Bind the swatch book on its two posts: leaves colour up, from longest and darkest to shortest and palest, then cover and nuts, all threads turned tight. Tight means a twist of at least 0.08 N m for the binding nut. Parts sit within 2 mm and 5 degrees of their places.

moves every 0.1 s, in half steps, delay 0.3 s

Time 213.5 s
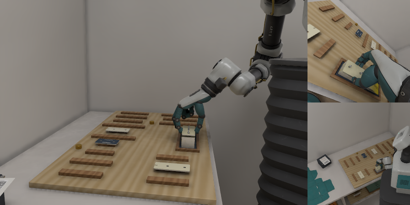C511 R532568476498600501401498516036t515520624i524571625m506572625r490543556l478542551e613513530

hold
hold
Rt502512498i499494499m500495499
Rt500501500i500499500m500499500
Rt500498500i500502500m500502500
Rt500496500i500504500m500504500
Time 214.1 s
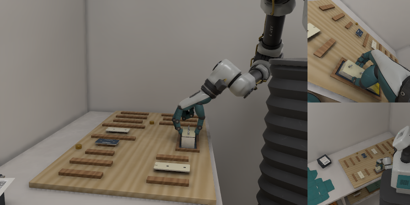C511 R532569477498600501401498516036t515520624i524571625m506572625r490543556l478542551e614513529

Rt500495500i500507500m500506500r500499502l500499501
Rm500505500r500497503l501498505
Rt500499500i500503500r500499505l500499504
Rr500499503l501498504
R501486497r500501505l500499504
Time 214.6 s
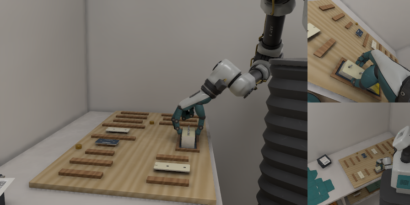C511 R532569477498600501401498516047t515515624i524577626m507577625r490542557l478541551e614513529

R501464497r500499505l501499504
R494456481500488500500r500499505l500501503
R483464450500470500500r500500502l500500502
R474476425500454500500r500500501l500500501
R471488415500446500500
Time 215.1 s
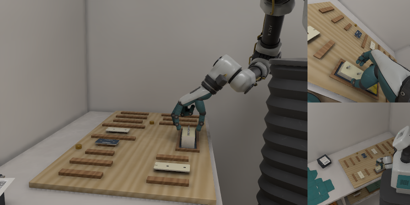C511 R532565476498600501401498515049t515515624i524579626m507579625r490541564l479539558e612512531

R470494418500442500500
R473496423500440500500
R476494429500440500500
R481494433499440498500
R485498437499440498500
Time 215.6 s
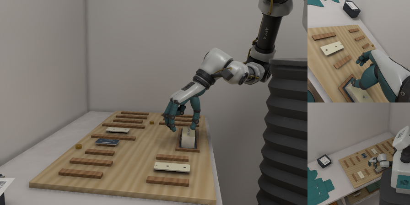C511 R524560457498600500405498468049t515515624i524579626m507579625r490540566l478539560e604519524

R486500439500440500500
R486504439500438500500
R487512441500440500500
R489518447498444501500
R489524456497452499500
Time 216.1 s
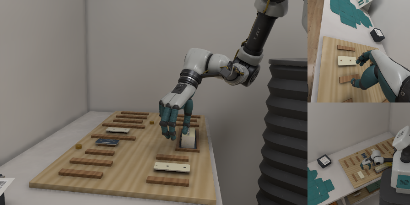C511 R520560441499600499433499426049t515515624i524579626m507579625r490540566l478539560e588522520

R492526465499460498500
R495522475500470500500
R497514483500480500500
R499508489500490500500
R500504496500496500500
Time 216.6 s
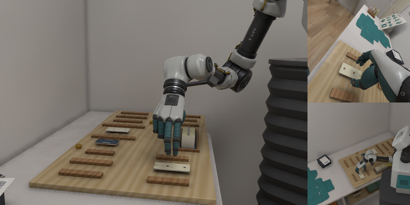C511 R517566428500600498476498403049t515515624i524579626m507579625r490540566l478539560e576526508

hold
hold
hold
hold
R502496499
R503496501
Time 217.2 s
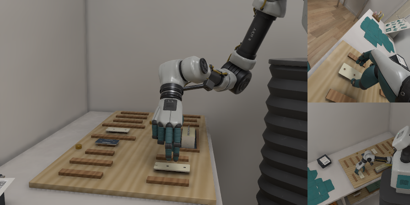C511 R516569426500600498486498401049t515515624i524579626m507579625r490540566l478539560e575527505

hold
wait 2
R501516497
R501534497
R503536496
R501526497
